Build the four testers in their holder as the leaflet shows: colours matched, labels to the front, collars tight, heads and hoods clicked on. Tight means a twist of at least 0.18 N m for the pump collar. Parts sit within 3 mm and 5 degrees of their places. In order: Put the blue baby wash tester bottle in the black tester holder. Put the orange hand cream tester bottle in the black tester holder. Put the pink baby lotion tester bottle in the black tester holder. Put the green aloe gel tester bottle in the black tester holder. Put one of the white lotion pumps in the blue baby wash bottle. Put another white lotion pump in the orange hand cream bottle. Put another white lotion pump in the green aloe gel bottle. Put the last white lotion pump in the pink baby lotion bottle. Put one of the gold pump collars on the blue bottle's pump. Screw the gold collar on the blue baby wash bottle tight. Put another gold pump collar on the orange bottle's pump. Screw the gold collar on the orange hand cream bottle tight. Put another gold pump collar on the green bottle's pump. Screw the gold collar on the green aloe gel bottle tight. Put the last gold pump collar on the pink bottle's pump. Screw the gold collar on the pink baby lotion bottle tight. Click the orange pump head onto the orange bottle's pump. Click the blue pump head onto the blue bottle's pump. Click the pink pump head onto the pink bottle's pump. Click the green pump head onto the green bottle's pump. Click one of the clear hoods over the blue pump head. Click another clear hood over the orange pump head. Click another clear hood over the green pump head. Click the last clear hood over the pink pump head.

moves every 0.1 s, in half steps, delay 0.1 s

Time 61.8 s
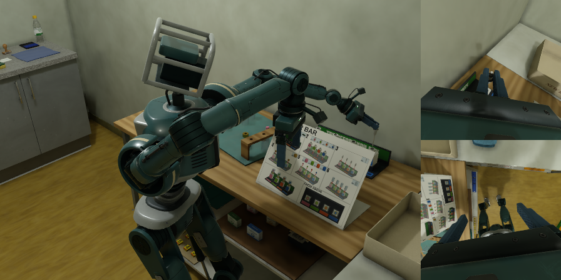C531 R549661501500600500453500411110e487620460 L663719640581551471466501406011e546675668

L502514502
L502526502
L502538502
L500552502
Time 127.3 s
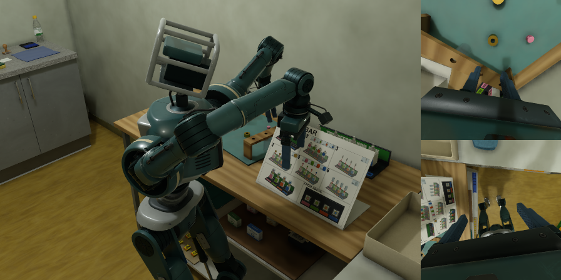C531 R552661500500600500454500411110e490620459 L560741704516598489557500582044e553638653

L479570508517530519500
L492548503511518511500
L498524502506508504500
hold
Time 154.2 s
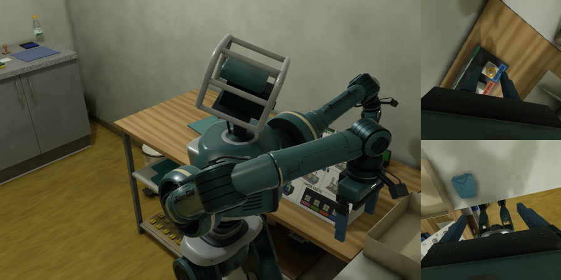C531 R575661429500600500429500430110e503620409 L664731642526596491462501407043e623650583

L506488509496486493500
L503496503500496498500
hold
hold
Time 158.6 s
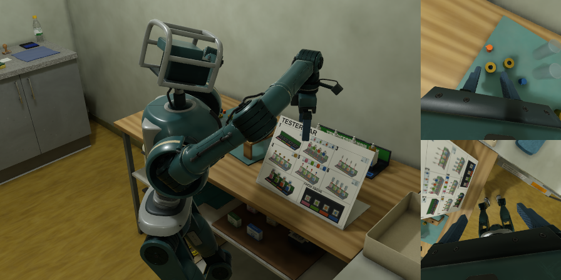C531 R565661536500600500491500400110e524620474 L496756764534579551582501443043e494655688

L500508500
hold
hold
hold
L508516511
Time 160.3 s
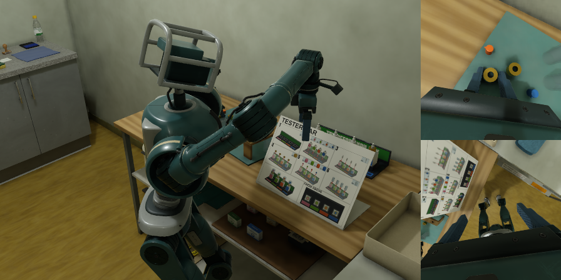C531 R566661536500600500491500400110e524620474 L500766769535577553582501443030e490667690

hold
hold
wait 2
L500480500
L500460500
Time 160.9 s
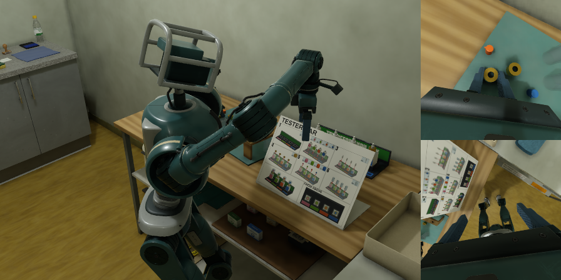C531 R565661536500600500491500400110e524620474 L500765769535577553583501444029e490667690

L509446496500506500500
L522438487500514500500
L541426476500524500500
L560418466500532500500
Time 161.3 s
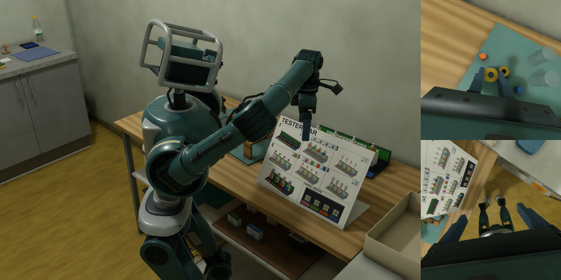C531 R565661536500600500491500400110e524620474 L504753767539577551578502438029e493658688

L573416459500536500500
L577420454498538499500
L573432459498534499500
L564442463500528500500
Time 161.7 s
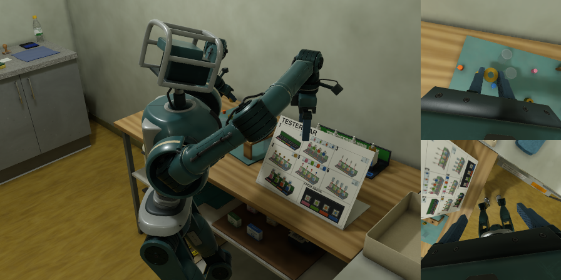C531 R566661536500600500491500400110e524620474 L519735758551577539560501420029e499643683

L550456472500520500500
L535470480498512499500
L519486489
hold
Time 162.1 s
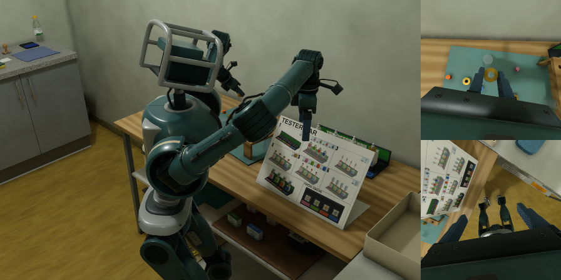C531 R566661536500600500491500400110e524620474 L528727752555577532549501413029e502635678

L500500500
hold
B501499499
B507495489
B518488472
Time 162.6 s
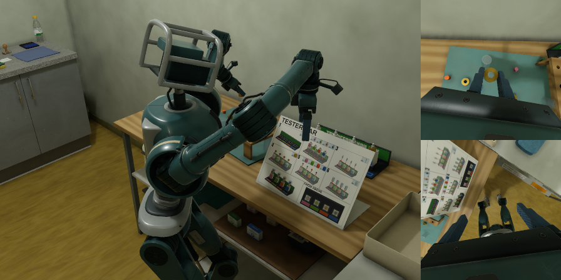C531 R566661536500600500491500400110e524620474 L529727752555577531549500413029e503634678

B528481455
L507496494501500503500 B533477447
B532477449
B525482460
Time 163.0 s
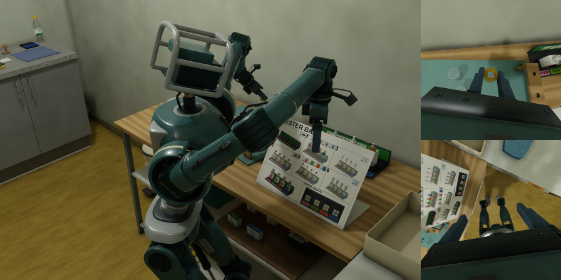C531 R572662516500600500479500402110e523620459 L561726734558577525538501408029e526634664

B514491478
B507496488
B513495480
B526489463
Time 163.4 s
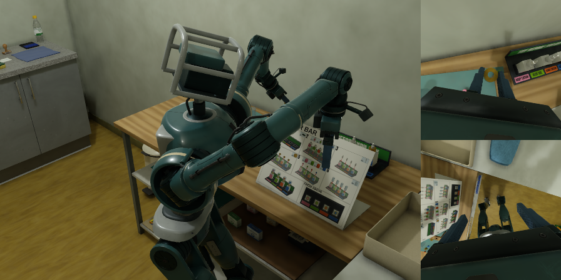C531 R575661500500600500471500404110e522620448 L583726719560578520530501405029e543634652

B536484450
B537483447
B531486455
B520491472
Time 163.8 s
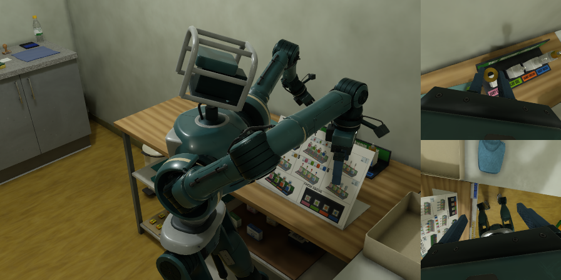C531 R581662478500600500458500409110e520620434 L617726694562578512517501401029e568634633

hold
hold
hold
hold
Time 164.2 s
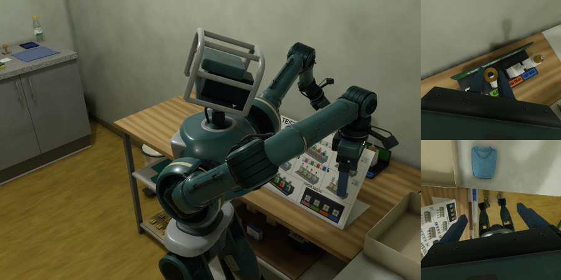C531 R581661470500600500454500411110e519620428 L628726683562578508512501401029e576634625

hold
hold
hold
L511504483500506500500
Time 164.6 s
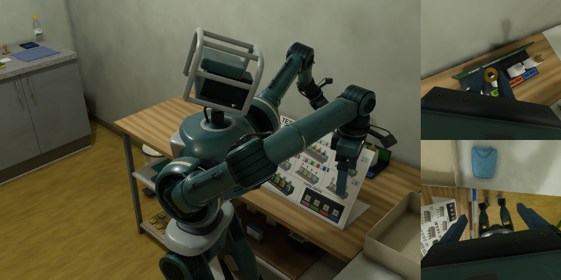C531 R581661470500600500454500411110e518620429 L628726684563578508512501401029e576634625

L527508462500516500500
L543514441500528500500
L554518428500540500500
L557520421500546500500
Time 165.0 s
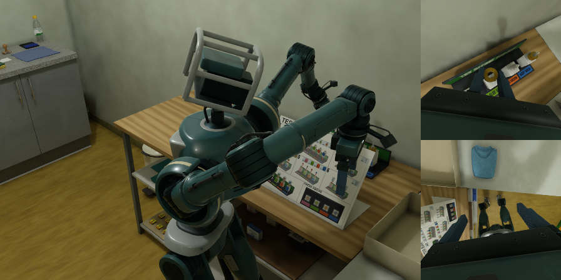C531 R581661470500600500454500411110e519620429 L633728676563578501501501400029e577635624

L555520422498544500500
L546516436498532498500
L534514453500522498500
L516524475
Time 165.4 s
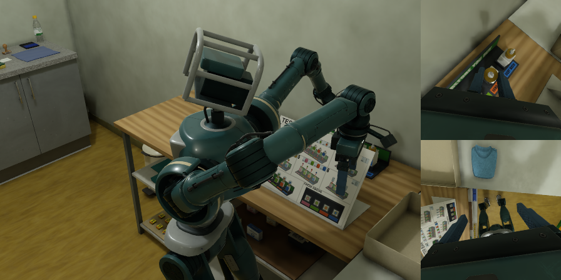C531 R581661470500600500454500411110e519620429 L645733660561577481471500404029e580639624

L507534493
L500538500
L500532500
L500518500500500500500
